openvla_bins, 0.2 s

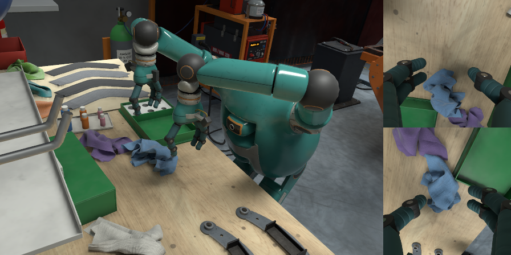R -148 -67 1030, -7 86 50, 53 -39 75, 60, tips 0 -39 146, 12 38 147, -12 37 147. L -18 56 901, -7 86 50, -79 26 -56, 60, tips 0 39 145, 12 -38 146, -12 -38 146. Base. Camera 654, 7 -86 -51

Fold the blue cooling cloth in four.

128 128 128 128 128 128 122 128 128 128 128 128 128 128 128 128 121 133 136 133 126 131 121 128 128 128 128 128 128 128 128 128 128 128 128
